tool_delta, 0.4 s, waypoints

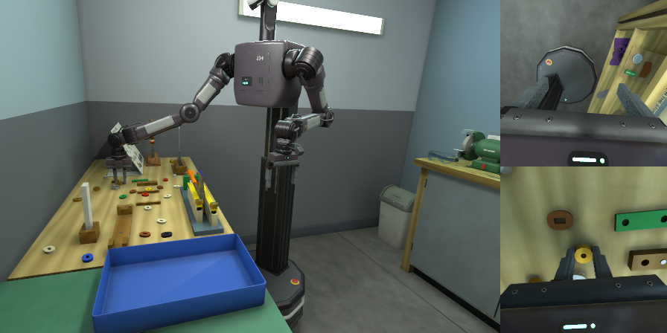R -611 454 1309, 0 100 0, 94 0 33, 27. L 139 341 1060, 0 100 0, -88 0 -48, 110. Base. Camera 1252, 1 26 97, 100 -5 0

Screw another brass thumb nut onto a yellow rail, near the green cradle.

R499502481500500500473 L500500500500500500500 B500500500
